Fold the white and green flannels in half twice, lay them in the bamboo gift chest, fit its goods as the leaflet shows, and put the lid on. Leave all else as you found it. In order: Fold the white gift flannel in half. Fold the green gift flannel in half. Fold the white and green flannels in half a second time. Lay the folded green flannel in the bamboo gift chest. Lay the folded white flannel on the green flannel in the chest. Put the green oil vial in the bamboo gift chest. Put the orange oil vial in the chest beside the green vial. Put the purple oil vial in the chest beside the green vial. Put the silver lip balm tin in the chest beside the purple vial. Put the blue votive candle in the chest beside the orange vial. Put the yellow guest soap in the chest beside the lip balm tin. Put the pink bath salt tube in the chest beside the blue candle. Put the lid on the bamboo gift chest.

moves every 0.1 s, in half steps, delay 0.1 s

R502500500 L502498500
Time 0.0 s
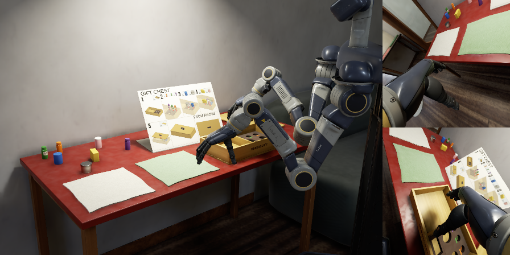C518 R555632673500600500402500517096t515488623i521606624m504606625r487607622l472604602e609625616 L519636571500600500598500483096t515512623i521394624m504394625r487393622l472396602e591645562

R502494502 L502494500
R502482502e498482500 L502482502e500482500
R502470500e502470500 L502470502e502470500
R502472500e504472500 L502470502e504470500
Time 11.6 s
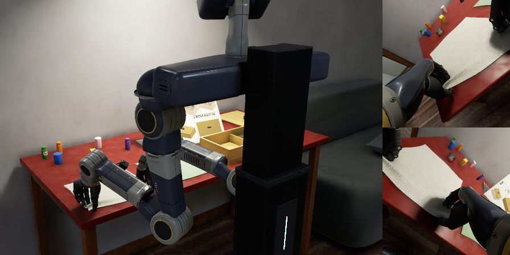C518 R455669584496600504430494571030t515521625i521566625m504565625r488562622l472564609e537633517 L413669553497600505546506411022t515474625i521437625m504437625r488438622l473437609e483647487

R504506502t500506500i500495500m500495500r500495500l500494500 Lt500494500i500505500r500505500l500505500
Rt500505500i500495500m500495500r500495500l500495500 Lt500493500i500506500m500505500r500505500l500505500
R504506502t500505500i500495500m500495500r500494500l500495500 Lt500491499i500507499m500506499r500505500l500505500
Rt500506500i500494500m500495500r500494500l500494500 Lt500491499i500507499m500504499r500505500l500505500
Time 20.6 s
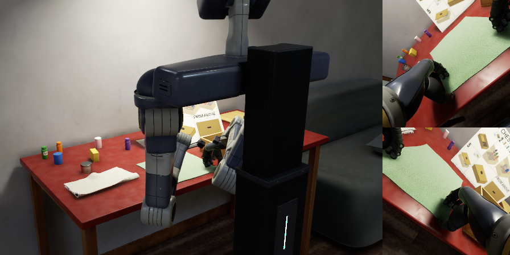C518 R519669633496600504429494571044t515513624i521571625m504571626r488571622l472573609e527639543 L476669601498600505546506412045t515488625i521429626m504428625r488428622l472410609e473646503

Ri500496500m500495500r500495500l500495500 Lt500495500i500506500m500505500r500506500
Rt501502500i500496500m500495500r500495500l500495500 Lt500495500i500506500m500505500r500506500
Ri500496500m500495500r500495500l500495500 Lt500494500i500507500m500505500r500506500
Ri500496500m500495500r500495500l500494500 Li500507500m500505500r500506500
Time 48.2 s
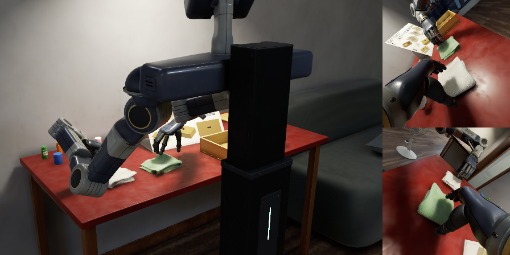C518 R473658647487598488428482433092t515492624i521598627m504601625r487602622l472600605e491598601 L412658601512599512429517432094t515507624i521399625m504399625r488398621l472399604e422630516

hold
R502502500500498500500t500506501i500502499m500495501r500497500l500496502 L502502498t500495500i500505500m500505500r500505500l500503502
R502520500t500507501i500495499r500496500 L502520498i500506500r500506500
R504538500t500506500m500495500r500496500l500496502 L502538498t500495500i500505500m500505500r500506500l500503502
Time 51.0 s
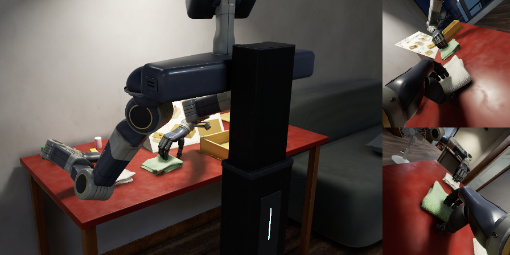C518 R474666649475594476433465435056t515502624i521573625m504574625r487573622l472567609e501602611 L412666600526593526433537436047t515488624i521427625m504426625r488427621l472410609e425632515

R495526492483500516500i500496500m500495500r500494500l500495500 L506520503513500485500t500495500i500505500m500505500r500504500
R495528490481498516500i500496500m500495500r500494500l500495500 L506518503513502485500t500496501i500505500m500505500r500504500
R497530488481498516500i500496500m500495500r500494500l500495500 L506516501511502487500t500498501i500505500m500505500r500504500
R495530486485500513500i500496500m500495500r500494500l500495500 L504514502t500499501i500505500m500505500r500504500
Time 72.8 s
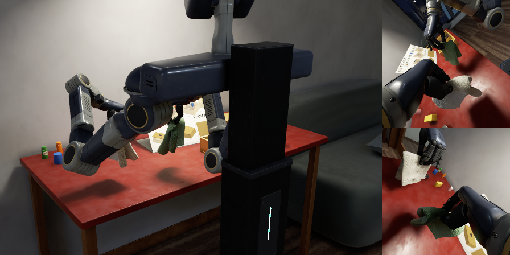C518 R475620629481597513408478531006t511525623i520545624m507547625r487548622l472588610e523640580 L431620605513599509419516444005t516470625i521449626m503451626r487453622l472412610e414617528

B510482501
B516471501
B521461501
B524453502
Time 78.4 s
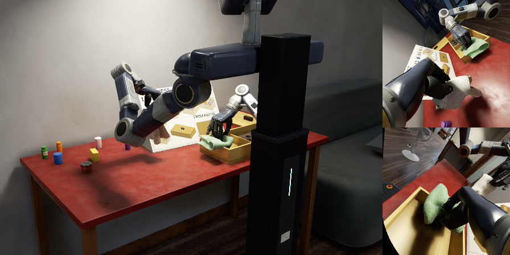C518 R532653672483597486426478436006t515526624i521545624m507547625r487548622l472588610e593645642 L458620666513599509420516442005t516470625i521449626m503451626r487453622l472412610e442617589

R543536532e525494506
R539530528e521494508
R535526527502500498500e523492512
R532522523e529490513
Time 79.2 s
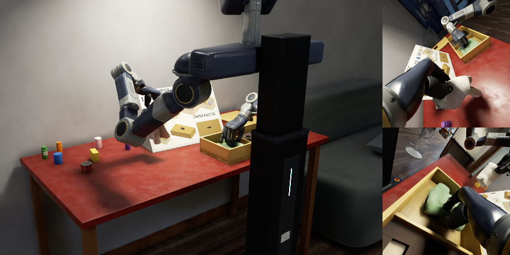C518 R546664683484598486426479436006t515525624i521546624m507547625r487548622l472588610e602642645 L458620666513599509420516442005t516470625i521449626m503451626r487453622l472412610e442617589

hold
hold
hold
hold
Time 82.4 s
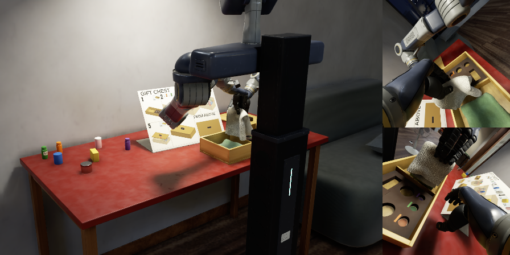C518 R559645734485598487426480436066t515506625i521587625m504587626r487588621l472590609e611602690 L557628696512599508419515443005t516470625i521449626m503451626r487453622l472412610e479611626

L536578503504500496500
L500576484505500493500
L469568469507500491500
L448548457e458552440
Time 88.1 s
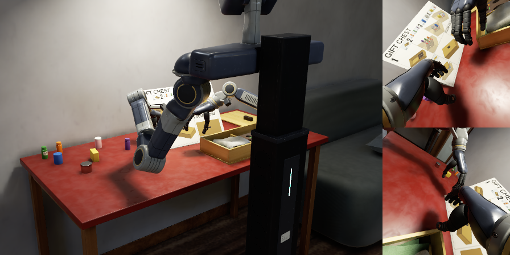C518 R502644676477597497404477485066t515506625i521587625m504587626r487588621l472590609e607631668 L458645667504599512466513407066t515494624i521413626m504412625r488412622l472410609e460637574

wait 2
Lt500501500i500499500
Lt500505501i500494501m500497501r500507499l501502501
Lt500511501i501488500m501491501r500528490l503519502
Lt500515499i502488499m502485500r502545466l506544489
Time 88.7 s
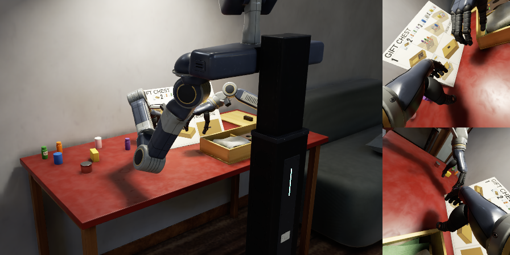C518 R502644676477597497404477485066t515506625i521587625m504587626r487588621l472590609e607631668 L458645667504599512466513407077t515499625i522406626m504409626r488423620l473415610e460637574

Lt500513498i502488498m502485499r502538450l507550463
Li501493499l504529451
Li501496499l500507463
hold
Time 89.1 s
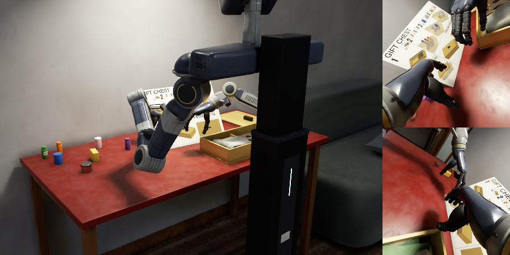C518 R502644676477597497404477485066t515506625i521587625m504587626r487588621l472590609e607631668 L458645667504599512466513407096t515512623i523395624m506394625r490460571l479462564e460637574

Lr501500498l500499496
Ri500501501 Lr501500498
Rt500496500i501506501m500503500r500493499l500498501 Lr500500498l501500499
Rt500489500i502512500m501509500r501470489l503481502 Lr500499497
Rt500484499i502512499m502515500r502455466l506456489 Lr500500498
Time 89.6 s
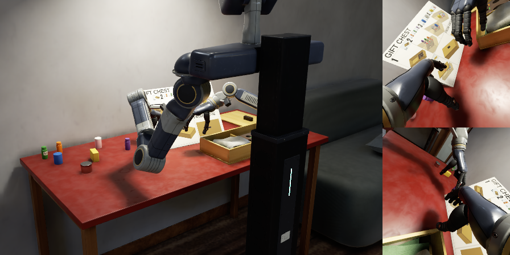C518 R502644676477597497404477485075t515502625i522594626m504591626r487577619l473585610e607631668 L458645667504599512466513407096t515512623i524394624m506394625r490460567l479461560e460637574

Rt500486498i502512498m502515499r503463451l507451463 Lr500499499
Rr502483458l504471451
Rm501505500l500494465
hold
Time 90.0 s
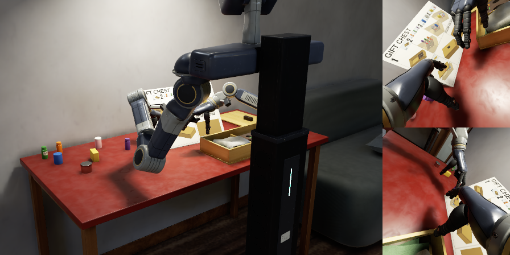C518 R502644676477597497404477485096t515489623i524605624m506605625r490540570l479537569e607631668 L458645667504599512466513407096t515512623i524394624m506394625r490460566l479461560e460637574

Rr500500498l501500498
Rl501500498
B503502503
Rl500500498 B511508511
B522517522
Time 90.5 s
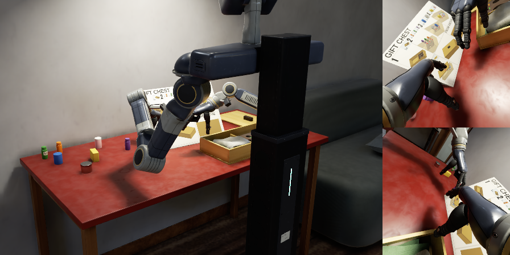C518 R501643676477597497404477485096t515488623i524606624m507607626r490540566l479539561e606631668 L458645667504599512467512407096t515512623i524394624m506394625r490460566l479461560e459637573

Rl500500499 B532525532
B539531540
B544535546
B545537547
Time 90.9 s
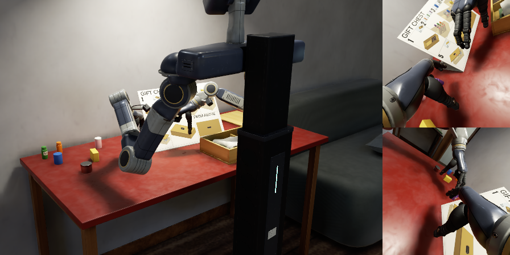C518 R471644674478597494406477474096t515488623i524606624m507607626r490540566l479539560e571631679 L429645660503599512477512403096t515512623i524394624m506394625r490460566l479461560e439637566

L504496498502500500500 B543536546
B539532541
B533526534
L506498497 B524518525
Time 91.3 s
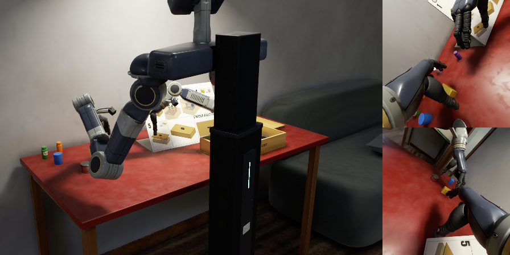C518 R436644667479597491410477462096t515488623i524606624m507607626r490540566l479539560e537631685 L395645648502599513490513401096t515512623i524394624m506394625r490460566l479461560e419637557

B512509514
hold
hold
hold
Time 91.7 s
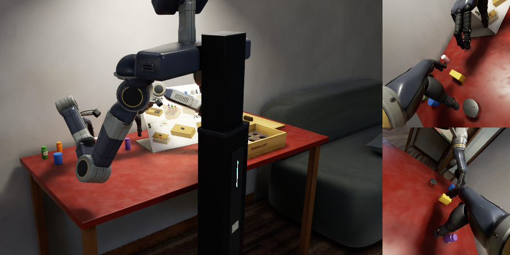C518 R427643664479597491412477459096t515488623i524606624m507607626r490540566l479539560e531631686 L388645643501599513494513401096t515512623i524394624m506394625r490460566l479461560e417637554

hold
hold
hold
hold
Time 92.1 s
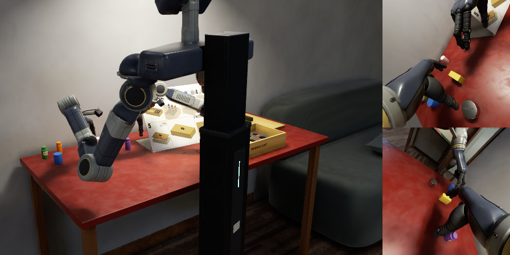C518 R427644665479597490412477459096t515488623i524606624m507607626r490540566l479539560e531631686 L388645644501599513494513401096t515512623i524394624m506394625r490460566l479461560e417637554

hold
hold
hold
hold
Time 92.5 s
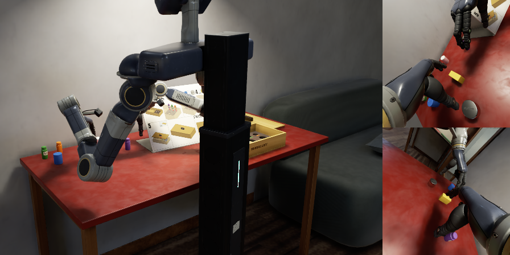C518 R427644665479597490412477459096t515488623i524606624m507607626r490540566l479539560e531631686 L388645644501599513494513401096t515512623i524394624m506394625r490460566l479461560e417637554

hold
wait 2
L473500511500490500500t500498500i500504501m500504500
L440500524498480500500t500490501i500514501m500512500
L421500534496472498500t500488501i500515501m500513500
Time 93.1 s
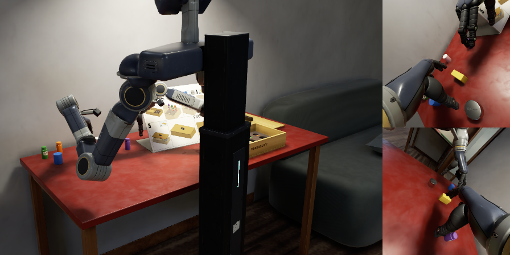C518 R428644665479597490412477459096t515488623i524606624m507607626r490540566l479539560e531631686 L382645646500599512501512401094t515509624i524400625m506399625r490460566l479461560e413635556

L411502539496468498500t500485501i500512500m500513501
L407502539498468500500t500487500i500511499m500513500
L407500537498468502500t500494500i499500500m500503500
L407500537496466502500t500490500i500506500m500505499r500500499l500499499
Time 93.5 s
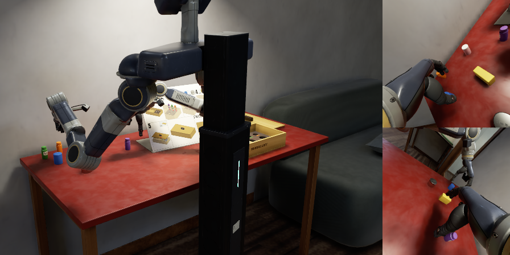C518 R427644665479597490412477459096t515488623i524606624m507607626r490540566l479539560e531631686 L363646654499600509522509403064t515493624i524415625m506414625r490460566l479461560e406629562

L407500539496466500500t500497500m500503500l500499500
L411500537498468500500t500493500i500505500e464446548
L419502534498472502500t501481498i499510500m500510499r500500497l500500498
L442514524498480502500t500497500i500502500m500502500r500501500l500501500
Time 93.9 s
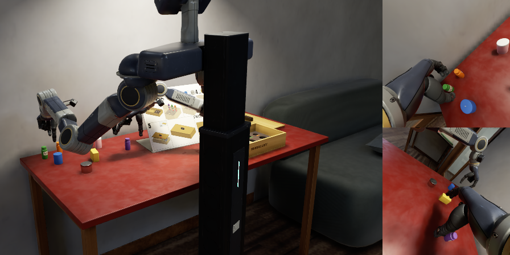C518 R427644665479597490412477459096t515488623i524606624m507607626r490540566l479539560e531631686 L341647663498600505548506412049t515484624i523420625m506419625r490460565l479460559e396615575

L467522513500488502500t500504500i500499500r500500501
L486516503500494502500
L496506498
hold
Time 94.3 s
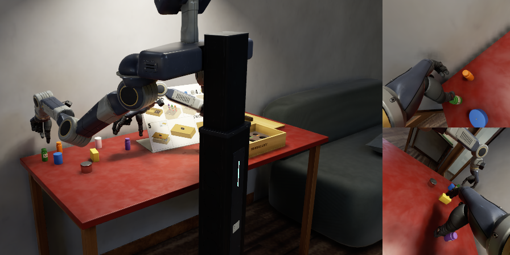C518 R428644665479597490412477459096t515488623i524606624m507607626r490540566l479539560e531631686 L336650665497600505552505415052t515486624i523419625m506419625r490460566l478461559e396613579

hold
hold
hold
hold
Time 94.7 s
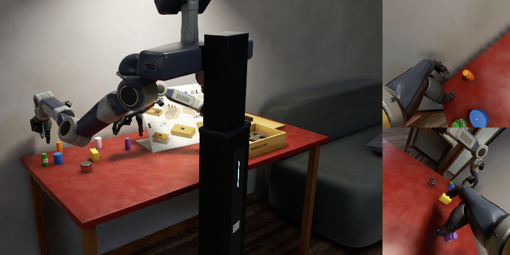C518 R428644665479597490412477459096t515488623i524606624m507607626r490540566l479539560e531631686 L336650665497600505552506415053t515487624i523419625m506419625r490460566l478461559e396613579

hold
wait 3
L503498474
L507496449
L508496437
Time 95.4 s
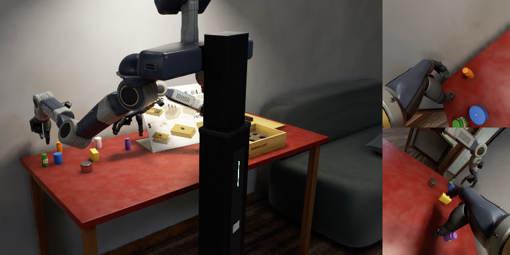C518 R428644665479597490412477459096t515488623i524606624m507607626r490540566l479539560e531631686 L337650660496600505552506415053t515487624i523419625m506419625r490460566l478461559e397616574

L508496437
L505500447
L504502461
L504502480
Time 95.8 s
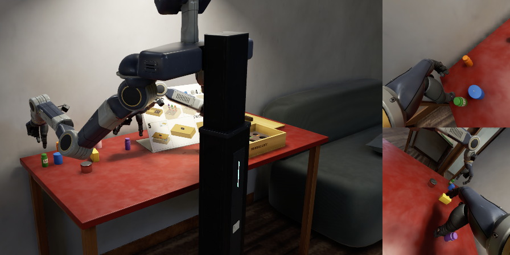C518 R428644665479597490412477459096t515488623i524606624m507607626r490540566l479539560e531631686 L338650650496600505552506415053t515487624i523419625m506419625r490460566l478461559e399621567

hold
L502498498
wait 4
L500498498
hold
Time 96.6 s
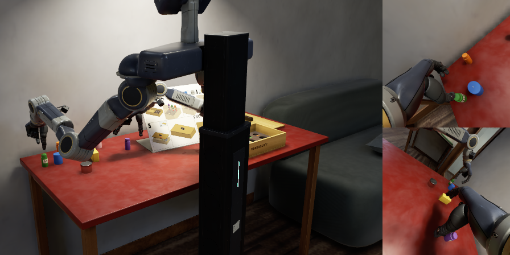C518 R428644665479597490412477459096t515488623i524606624m507607626r490540566l479539560e531631686 L338650648497600505552506415053t515487624i523419625m506419625r490460566l478461559e399622565

hold
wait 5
L500496480
L500496462
L500498460
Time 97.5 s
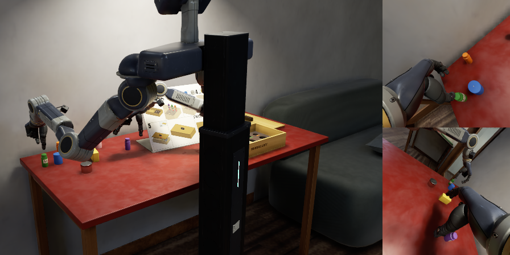C518 R428644665479597490412477459096t515488623i524606624m507607626r490540566l479539560e531631686 L337650645496600505552506415053t515487624i523419625m506419625r490460566l478461559e400623563

L501500470
L500500484
hold
hold
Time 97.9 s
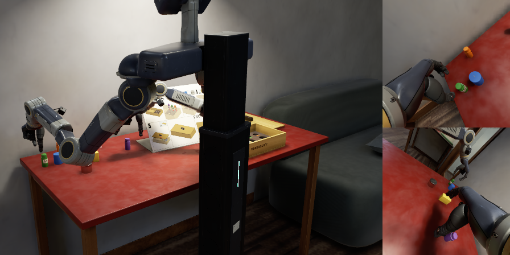C518 R428644665479597490412477459096t515488623i524606624m507607626r490540566l479539560e531631686 L337650640497600505552506415053t515487624i523419625m506419625r490460566l478461559e401625561

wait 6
L504498498
L514498497
L524500498
L520498498
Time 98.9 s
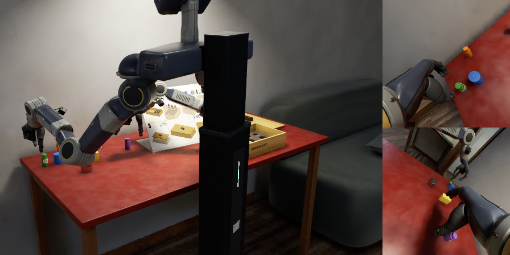C518 R427644665479597490412477459096t515488623i524606624m507607626r490540566l479539560e531631686 L338650640497600505552506415053t515487624i523419625m506419625r490460566l478461559e402625560

hold
hold
hold
hold
hold
